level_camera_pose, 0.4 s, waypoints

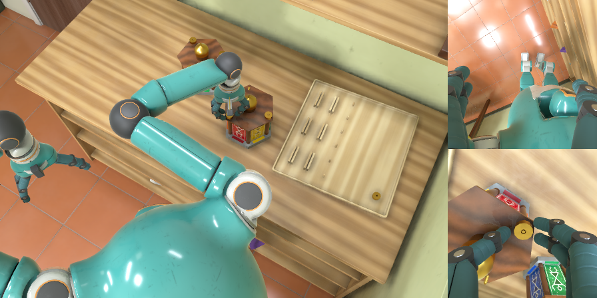R -17 1111 686, 0 100 0, -100 0 -7, 29, tips 0 -24 146, 12 22 147, -12 22 147. L -421 881 372, 0 100 0, 88 0 47, 126, tips 0 75 145, 12 -74 147, -12 -74 147. Base. Camera 1257, -3 89 45, 100 3 0
R496778422500600500400500493029t500500500i500500500m500500500 L395720343500600500588500547126t500500500i500500500m500500500 B500500500

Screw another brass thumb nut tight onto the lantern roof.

R496779421500600500400500493027t500502500i500497500m500497500
